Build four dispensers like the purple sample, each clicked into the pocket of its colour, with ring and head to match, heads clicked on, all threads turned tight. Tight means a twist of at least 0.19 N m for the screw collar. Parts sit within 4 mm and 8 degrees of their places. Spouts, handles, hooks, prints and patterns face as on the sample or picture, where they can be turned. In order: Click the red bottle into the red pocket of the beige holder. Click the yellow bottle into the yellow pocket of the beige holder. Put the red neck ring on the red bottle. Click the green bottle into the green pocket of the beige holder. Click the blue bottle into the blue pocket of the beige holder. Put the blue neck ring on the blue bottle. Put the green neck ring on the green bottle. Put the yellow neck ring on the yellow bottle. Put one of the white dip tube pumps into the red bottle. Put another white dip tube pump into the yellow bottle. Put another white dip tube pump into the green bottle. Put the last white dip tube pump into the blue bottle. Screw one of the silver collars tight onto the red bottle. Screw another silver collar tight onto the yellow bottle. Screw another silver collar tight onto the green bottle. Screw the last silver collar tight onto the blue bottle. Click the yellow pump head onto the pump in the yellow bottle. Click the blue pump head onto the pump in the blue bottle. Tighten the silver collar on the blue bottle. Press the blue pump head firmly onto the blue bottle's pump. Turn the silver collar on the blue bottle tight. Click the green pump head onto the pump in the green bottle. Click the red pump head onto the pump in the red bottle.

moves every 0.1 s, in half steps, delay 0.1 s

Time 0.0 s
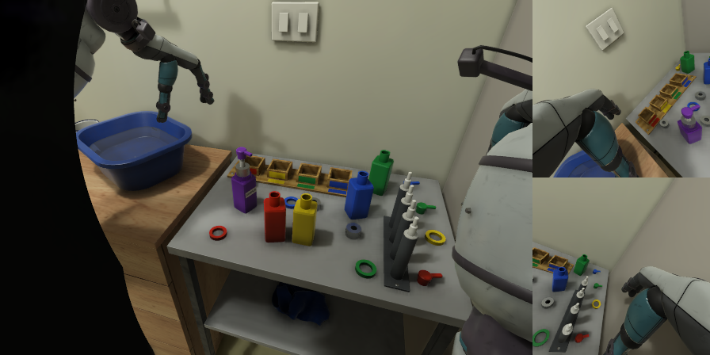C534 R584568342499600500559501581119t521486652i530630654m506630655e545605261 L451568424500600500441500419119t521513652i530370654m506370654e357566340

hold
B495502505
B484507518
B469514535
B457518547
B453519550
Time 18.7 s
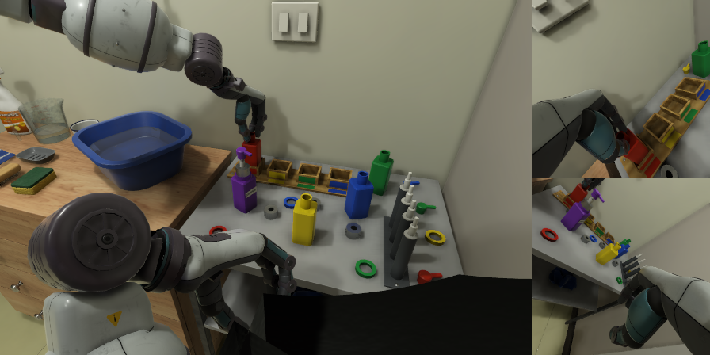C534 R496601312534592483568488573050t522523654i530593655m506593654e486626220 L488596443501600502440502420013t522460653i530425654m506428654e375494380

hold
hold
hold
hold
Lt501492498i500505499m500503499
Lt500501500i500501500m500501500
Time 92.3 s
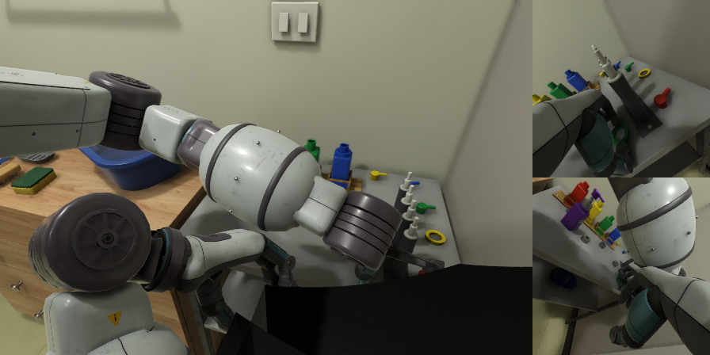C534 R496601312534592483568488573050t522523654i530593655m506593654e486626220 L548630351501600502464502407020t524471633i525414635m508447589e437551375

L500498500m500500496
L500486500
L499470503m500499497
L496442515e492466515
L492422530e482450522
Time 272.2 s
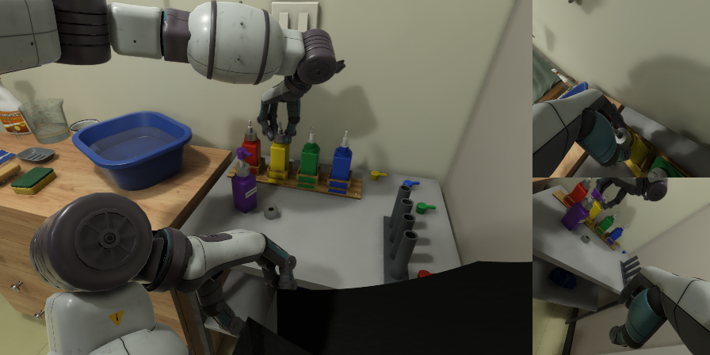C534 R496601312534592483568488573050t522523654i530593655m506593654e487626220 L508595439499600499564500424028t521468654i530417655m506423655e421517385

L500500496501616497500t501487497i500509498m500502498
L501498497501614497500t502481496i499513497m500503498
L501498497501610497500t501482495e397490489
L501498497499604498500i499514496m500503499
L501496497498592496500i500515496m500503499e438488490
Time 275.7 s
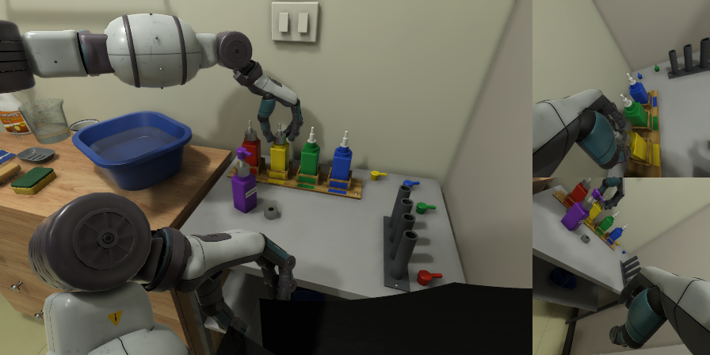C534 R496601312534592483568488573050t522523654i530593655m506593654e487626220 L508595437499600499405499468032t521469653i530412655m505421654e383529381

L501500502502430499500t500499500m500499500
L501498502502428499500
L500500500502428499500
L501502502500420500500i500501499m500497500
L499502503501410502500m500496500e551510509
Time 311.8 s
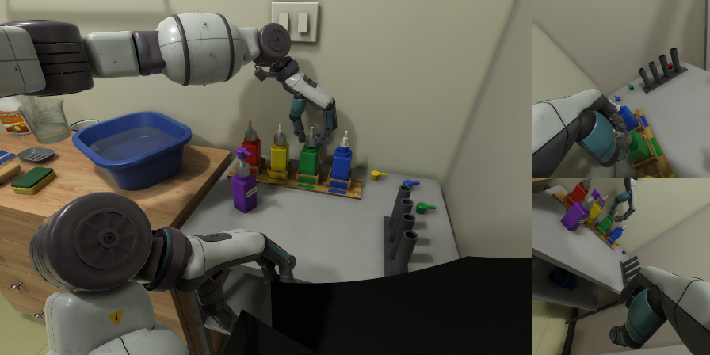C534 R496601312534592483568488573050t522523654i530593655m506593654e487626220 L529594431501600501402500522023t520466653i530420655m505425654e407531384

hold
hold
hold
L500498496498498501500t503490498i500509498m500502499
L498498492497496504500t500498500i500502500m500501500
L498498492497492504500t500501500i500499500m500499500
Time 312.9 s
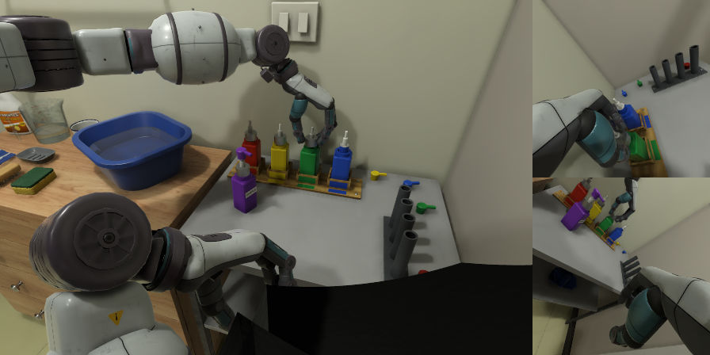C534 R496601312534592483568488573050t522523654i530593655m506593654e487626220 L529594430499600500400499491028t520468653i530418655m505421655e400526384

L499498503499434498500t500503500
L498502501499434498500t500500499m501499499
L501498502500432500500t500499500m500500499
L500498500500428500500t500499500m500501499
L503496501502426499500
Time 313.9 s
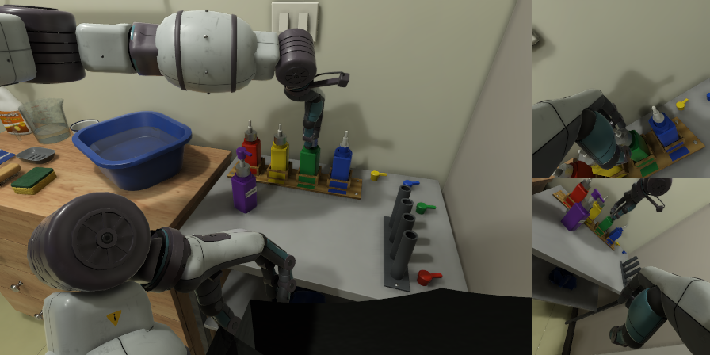C534 R495601312534592483568488573050t522523654i530593655m506593654e487626219 L528594431502600498481499402033t520470653i530414655m506420653e408525385

L499502503499382503500t501499500
L499498503499382503500i500501499m500497500e627522478
L500500500500384504500e629498474
L499502498500388504500m500499500e626462476
L499502498500400504500t501498500e611446476
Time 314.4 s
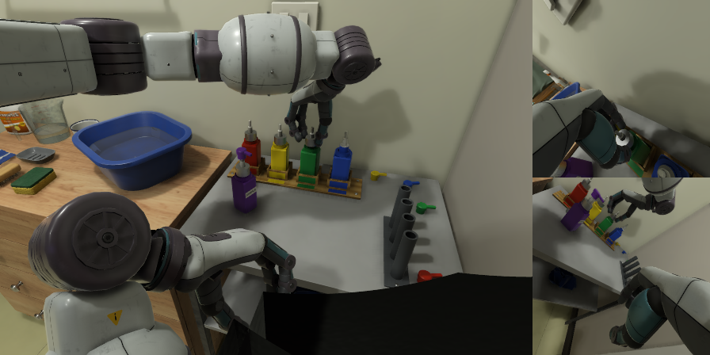C534 R496601312535592483568488573050t522523654i530593655m506593654e487626220 L528594431502600500580498440035t521471653i530415654m506416654e443527380

L499494503499420503500e587448479
L498496501499454503500
hold
Lt501498500
hold
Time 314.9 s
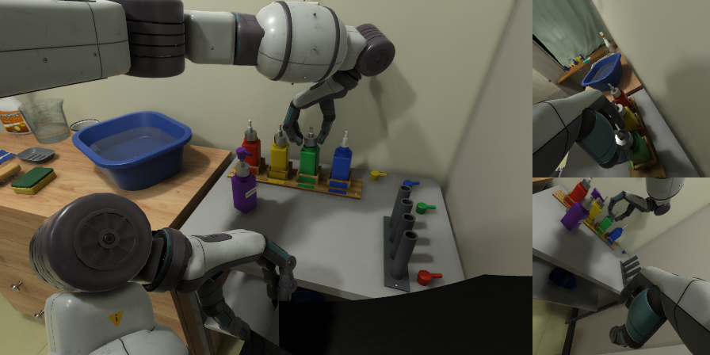C534 R496601312534592483568488573050t522523654i530593655m506593654e487626220 L527593431501600501598499482034t521470653i530415654m506415654e454521377

hold
L502500504
L503500505i500503500m500504500
L502500504500506500500t500499499i500504500
L501500502500518500500m500505500
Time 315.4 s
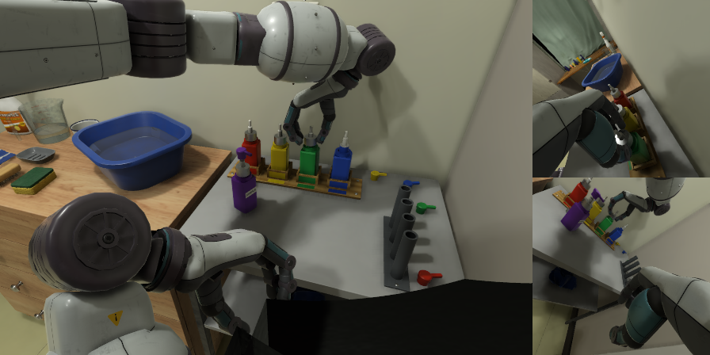C534 R496601312534592483568488573050t522523654i530593655m506593654e487626220 L528593432501600501598499483034t522470654i530416654m506416654e455521377

L501500502502550499500t500499500i500504500m500505500e456478519
L502498499502580499500t500501500i500504500
L501496497502602499500i500504500m500505500e403460533
L500500496500610500500i500504500m500505500
L501498497499614498500t500498500i500499500m500499500e387464527
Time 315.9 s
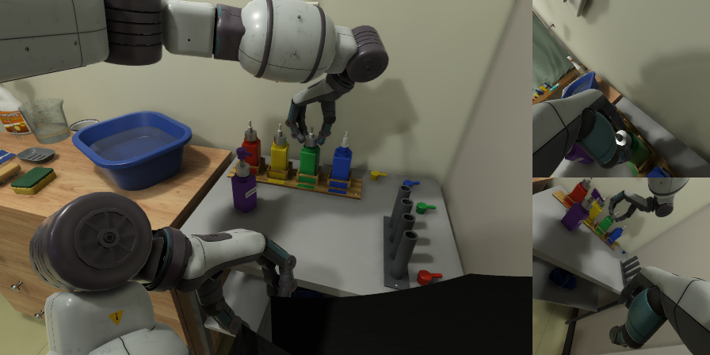C534 R496601312534592483568488573050t522523654i530593655m506593654e487626219 L528593432500600501577500436028t522471653i530422654m506423654e442515382

L503500496499616498500t500491499i500503499m500500499
L503498496499616498500t501484497i500507497m500502498e381476515
L500500496498614496500t501481496i500512497m500505498e386482507
L500498496500608496500
L501498497500600496500i499514496m501506498e422484499
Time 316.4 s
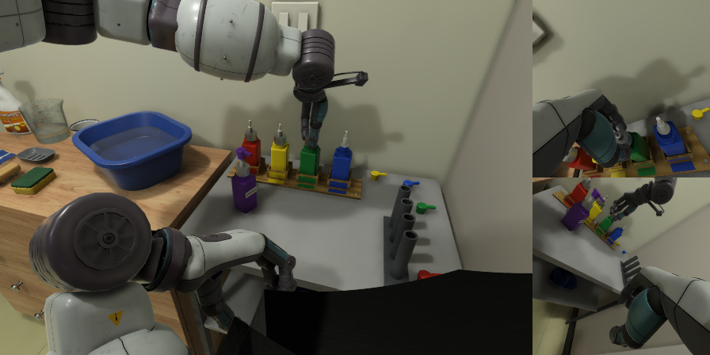C534 R496601312534592483568488573050t522523654i530593655m506593654e487626220 L529594431499600499477499403024t522467653i530421655m505424654e410508386

L501498497498588496500t500484496e446480499
L501498497498572496500
L500500496499562498500m500506498
L500498496499560498500
L500498496497560499500
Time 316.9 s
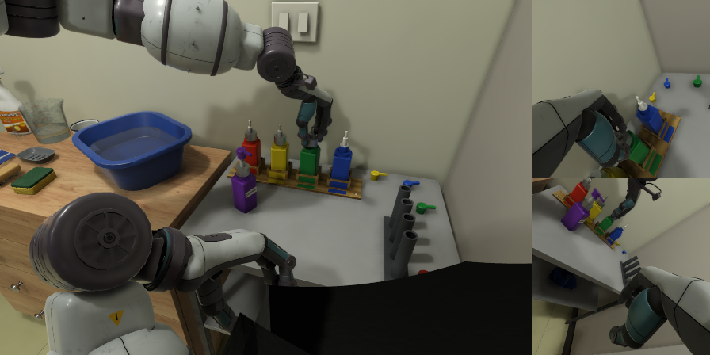C534 R496601312534592483568488573050t522523654i530593655m506593654e487626220 L529594431499600500420499440024t521467653i530421655m506424654e402506386

L501498497497558499500e497524499
L501498497499556498500e500544500
L501498497499556498500e503572496
L501498497497560499500e514596493
L499498498498568501500t503484496
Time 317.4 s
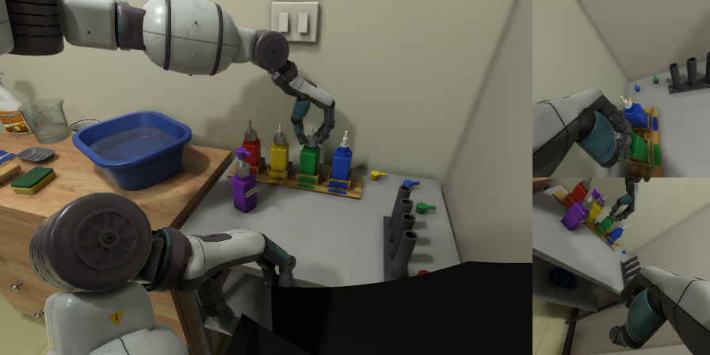C534 R496601312534592483568488573050t522523654i530593655m506593654e487626220 L529594431499600500402499482024t520467653i530421655m505424654e401515386

L500498496500560500500
L501498497500534500500
L501498497498512501500
hold
hold
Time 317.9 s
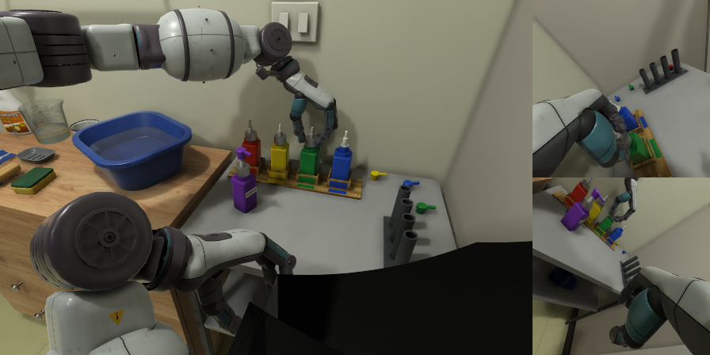C534 R496601312534592483568488573050t522523654i530593655m506593654e487626220 L529594430500600499402500521024t520467653i530422655m505425654e408527385

L500500500
hold
hold
Lt504483496m501505498
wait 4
L499498498t503487497i500509497m500504499
L501498497500498500500t501496499i500503499m500501499
L501498497500492500500t500501500i500499500m500499500
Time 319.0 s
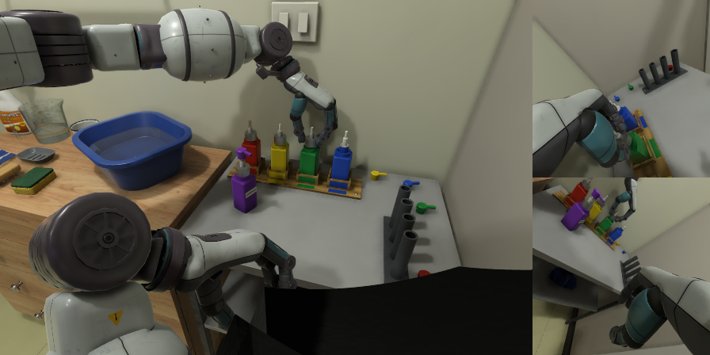C534 R496601312534592483568488573050t522523654i530593655m506593654e487626220 L529594431499600499402499521024t521468653i530422655m506424654e408527385

L501498497500482500500
L499498498500464500500i500499500m500499500e469458504
L499498498500446500500t501500500i500499500m500499500e466416507
L498498501500436500500t500503500i500497500m500497500e474390506
L499500498502438499500t500504500i500496500m500496500
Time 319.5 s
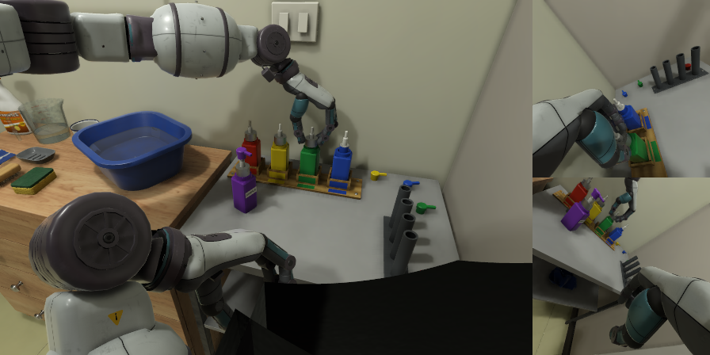C534 R496601312534592483568488573050t522523654i530593655m506593654e487626220 L529594430499600499400499491028t521470653i530420655m506422654e403513386

L498500501502444499500e498422501
L498502501500448500500t500501500m500499500e511428499
L499500503500448500500t500498500
L500498500500446500500
L500498500500442500500i500499500m500499500e521474499
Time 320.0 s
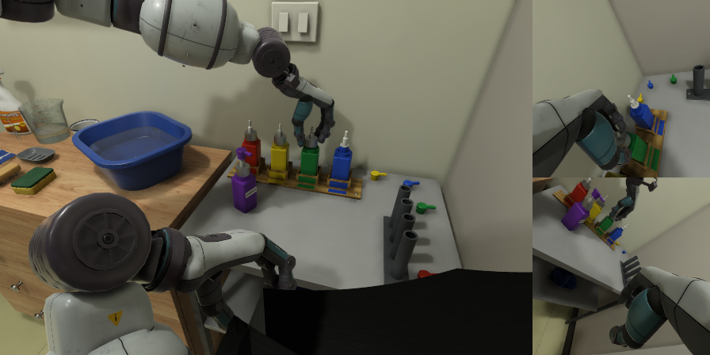C534 R496601312534592483568488573050t522523654i530593655m506593654e487626220 L529594431500600499414499448034t521473653i530417655m506419654e404498386

L500500500500440500500m500499500
L501500502503438501500
L501500502501424502500e547500500
L501500502501406502500t500499500
L501500502501394502500m500497500e589506496
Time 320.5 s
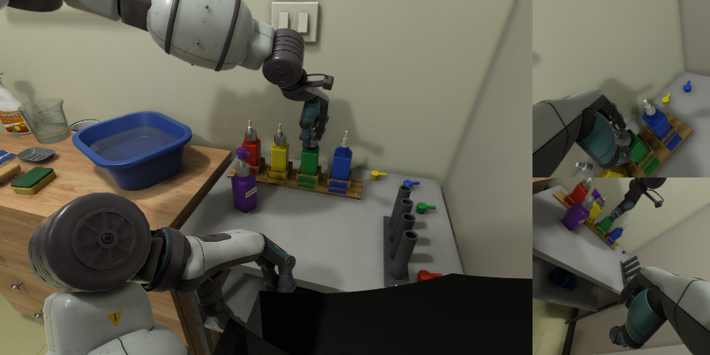C534 R495601312534592483568488573050t522523654i530593655m506593654e487626220 L528594431501600498463499407034t521471653i530416655m506418654e414496386

L501502502502388504500e608510491
L501500502500386504500t500499500
L499504498497384504500i500499500e618530482
L497504499497384504500
L497502499498386505500e612546471
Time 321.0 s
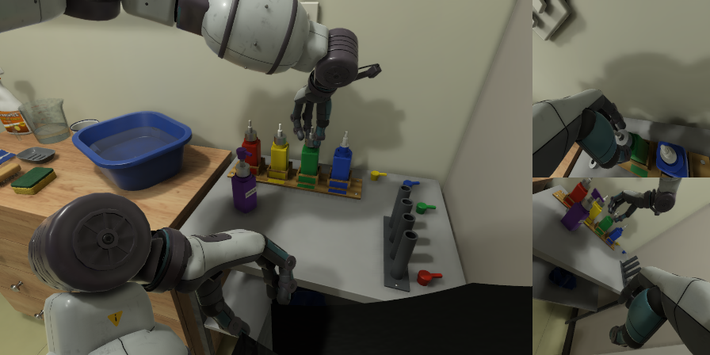C534 R496601312534592483568488573050t522523654i530593655m506593654e487626220 L528594432502600500559498419034t521470653i530415655m506415654e440501382

L497502499498394505500
L499502498497408504500
L498504496497440504500
L498502496499474503500
hold
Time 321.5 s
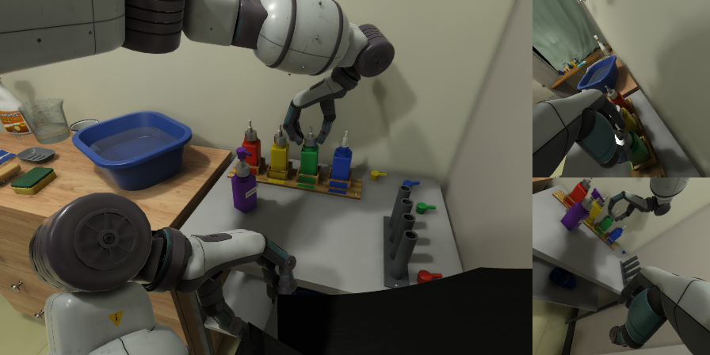C534 R496601312534592483568488573050t522523654i530593655m506593654e487626220 L528594432501600500598499479034t521470653i530415655m506415654e456511377

hold
L499502498498500501500
hold
hold
Lt500498500i500501500m500501500
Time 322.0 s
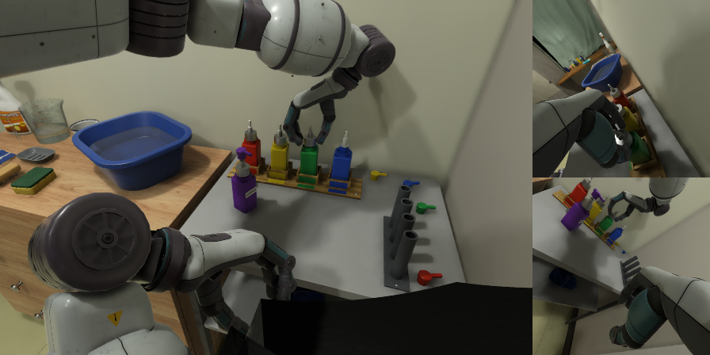C534 R496601312534592483568488573050t522523654i530593655m506593654e487626220 L527594432500600500598500482034t521470653i530415655m506415654e457511377

L498500501500502500500t500495500i500505500m500504500
L501500502500508500500t500494500m500505500
L501500502500518500500t500499500i500505500m500505500e486482504
L502500499500548500500t500501500i500501500m500505500
L502498499502580499500m500505500
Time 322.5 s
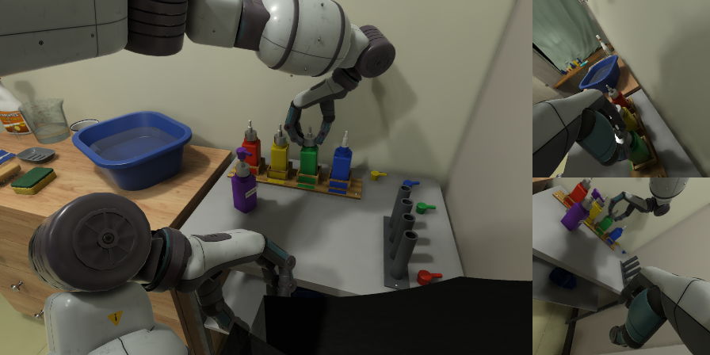C534 R496601312534592483568488573050t522523654i530593655m506593654e487626220 L528594432500600500596500472028t521468654i530418655m506420654e454508378

L501500497502602499500m500505500e412452529
L501498497501610497500m500505500
L500498496499614498500t500493499i500504499m500500499e392454525
L500500496499616498500t501487497i499508498m500501499
L503498496499616498500t502481495i499512497m500502498e388474516
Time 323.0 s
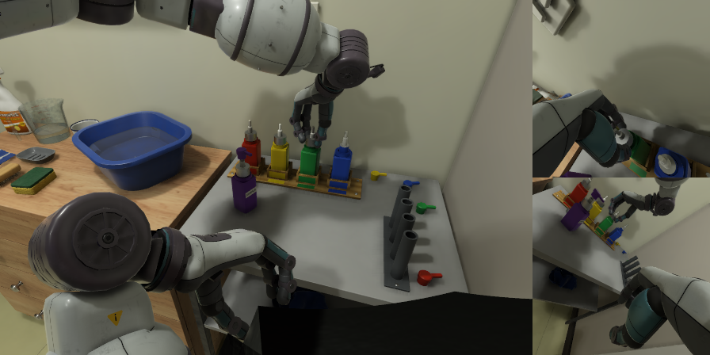C534 R496601312534592483568488573050t522523654i530593655m506593654e487626219 L528594432499600500545500411026t521469654i530418655m506426654e435499383

L503498496499614498500t502482495i499513496m501504498e392482509
L503498496500610496500i500514496m501505498
L503498496498604496500i500515496e421490502
L502498495498588496500t502483496e451480499
L503498496498568496500
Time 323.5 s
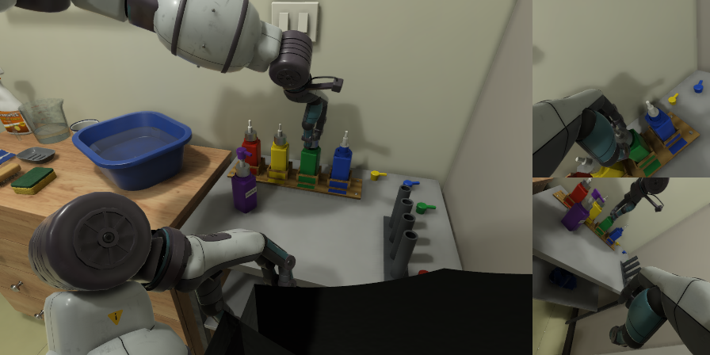C534 R495601312534592483568488573050t522523654i530593655m506593654e487626219 L528594431498600500450499413023t521465653i530419655m506426653e411495386

L503498496498556496500
L501498497497554499500
L500498496497552499500
L502498495499550498500
L502498495499550498500e478572504
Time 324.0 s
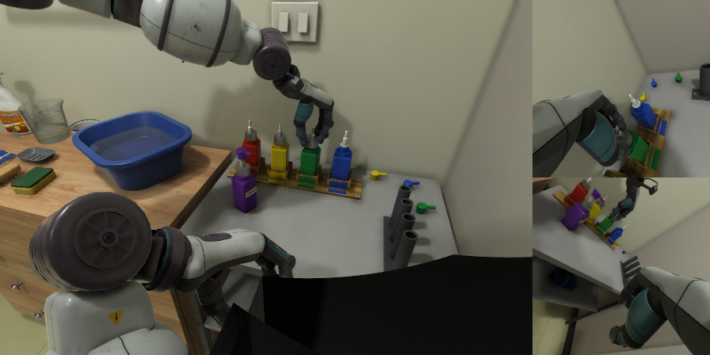C534 R496601312534592483568488573050t522523654i530593655m506593654e487626220 L528594431499600500413499451022t520465653i530419655m506425654e406495386

L501496497497550499500e481594502
L500496496497552499500t505483496e488600499
L500496496499558498500e505604496
L500498496499566498500
L500498496497556499500
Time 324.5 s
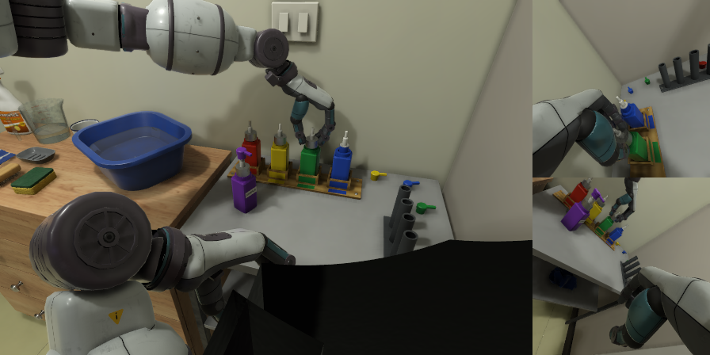C534 R496601312534592483568488573050t522523654i530593655m506593654e487626220 L529594431500600501400500501023t520465653i530419655m506425654e404521385

L502496495497530499500
hold
hold
L499498498500500500500
hold
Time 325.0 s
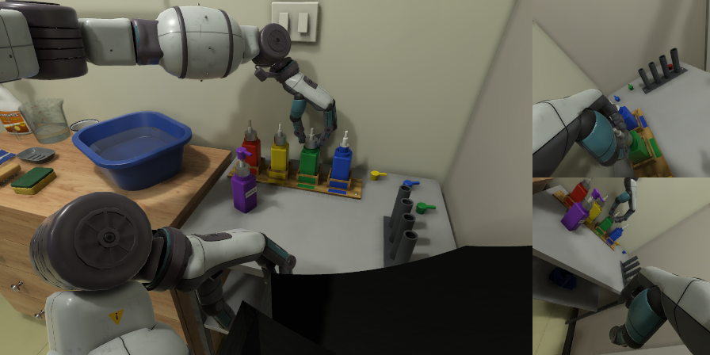C534 R496601312534592483568488573050t522523654i530593655m506593654e487626220 L529594430500600500402500521023t520466653i530419655m506426654e407524385

hold
Lt505482495m500503499
L500500500500500500500
hold
hold
hold
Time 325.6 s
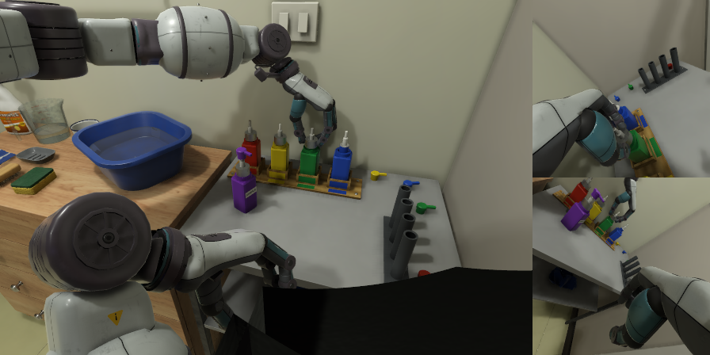C534 R496601312534592483568488573050t522523654i530593655m506593654e487626220 L529594431500600501402500521022t521465653i530419655m506426654e407524385

Lt504483496i499514496
L501498497t502492498i500507498m500501499
L500498496498498501500t500501500i501500500m500499500
L501498497498492501500i500499500
L501498497500484500500m500499500
L501498497500466500500t501500500i499499500m500499500e475466503
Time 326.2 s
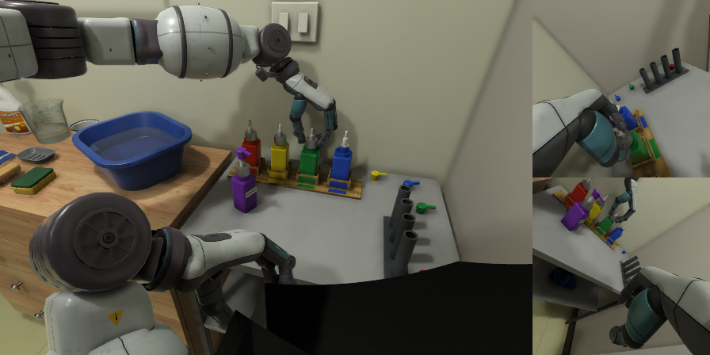C534 R496601312534592483568488573050t522523654i530593655m506593654e487626220 L529594430500600500401500515026t521468653i531418655m506425654e406523385

L500498500500448500500t501501500i500498500m500498500
L498498501500440500500t501504500i500495500m500494500e470440503
L500500500499440498500i500497499m500490500
L501498502499444498500i500499500m500490501
L502498499502446499500t500499500m500495501e504436500
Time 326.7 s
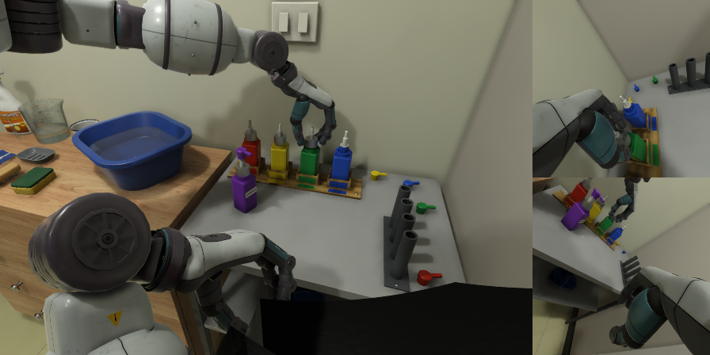C534 R496601312534592483568488573050t522523654i530593655m506593654e487626220 L529594430500600499404500472035t521471653i530414655m506417654e401512386

L500500500501446502500t500498500i500501500m500500501
L500498500500444500500
L500504500500440500500m500501500e518482500
L499500503502438499500
L501498502501432502500
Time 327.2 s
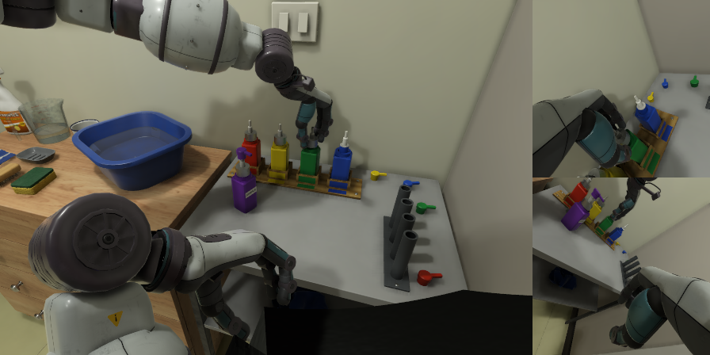C534 R496601312534592483568488573050t522523654i530593655m506593654e487626219 L528594430500600499430500429034t522470653i530415655m506415655e403502386

L501500502501418502500e552502502
L501500502501404502500
L499502503501394502500e590506497
L499500503499390503500
L501500502499390503500e613516486
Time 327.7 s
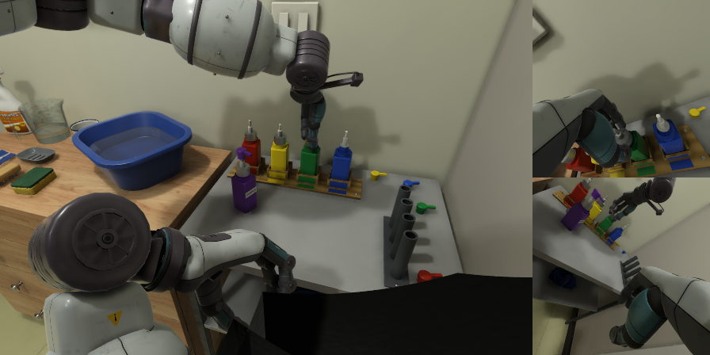C534 R496601312534592483568488573050t522523654i530593655m506593654e487626220 L528594431502600499503499400034t522469653i530415655m506415655e417503386

L500502500499390503500
L500500500500388504500e617530476
L496506497497390504500
L499502498497402504500
L497502499497422504500e576530473
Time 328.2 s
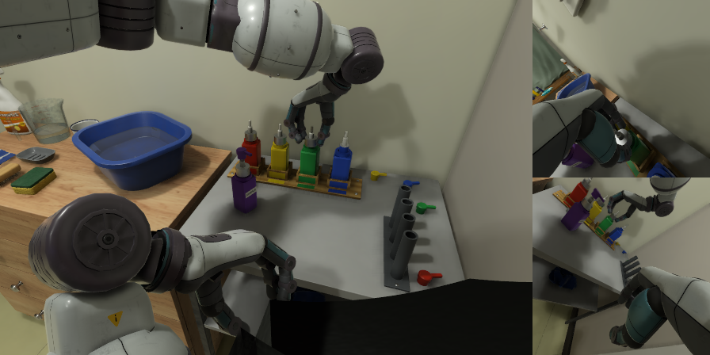C534 R496601312534592483568488573050t522523654i530593655m506593654e487626220 L528594432502600501584499446034t522470653i530415655m506415655e443510382

L498502496497456504500
L499500498499484503500
L499500498
hold
hold
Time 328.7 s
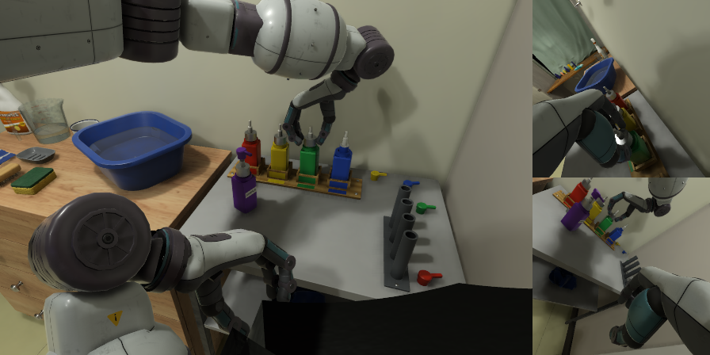C534 R495601312534592483568488573050t522523654i530593655m506593654e487626220 L527594432500600500596500472034t522470653i530415655m506415655e453514378

hold
L501500502t500496500i500503500m500504500
L500500504500502500500t500494500i500505500m500505500
L499500503500508500500m500506500
L498500501500518500500t500500499i499500500m500506500
